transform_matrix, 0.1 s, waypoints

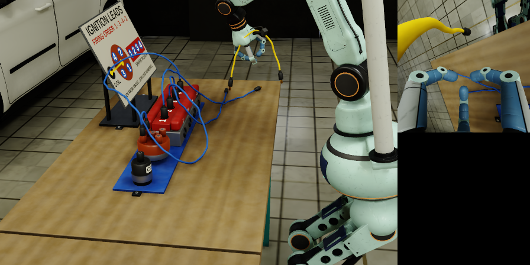R 298 -284 180, -36 -27 -89, 71 55 -45, 26, tips 0 -21 132, 18 11 133, -18 11 132. Base. Camera 155 1640 770, 17 -89 -42, -98 -17 -3
matrix: -0.608 0.708 -0.359 0.298 0.794 0.546 -0.268 -0.284 0.006 -0.448 -0.894 0.180; gripper: 0.026; thumb: 0.000 -0.021 0.132; index: 0.018 0.011 0.133; middle: -0.018 0.011 0.132
base: 0.000 0.000 0.000

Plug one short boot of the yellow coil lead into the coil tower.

matrix: -0.731 0.589 -0.344 0.299 0.682 0.632 -0.367 -0.334 0.001 -0.504 -0.864 0.152; gripper: 0.027; index: 0.019 0.012 0.133; middle: -0.019 0.010 0.132
